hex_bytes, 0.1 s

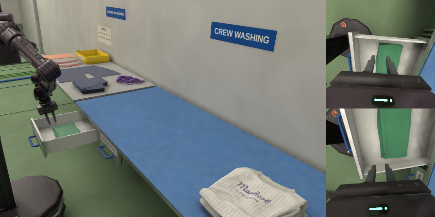R -677 767 1568, 14 99 9, 83 -16 54, 26. L -789 757 1778, 12 99 9, 82 -15 55, 31. Base. Camera 1629, 1 39 92, 100 -2 0

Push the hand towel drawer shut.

8327417DF7CD8037F3A7F87780D7B18017EF7E6686800800800
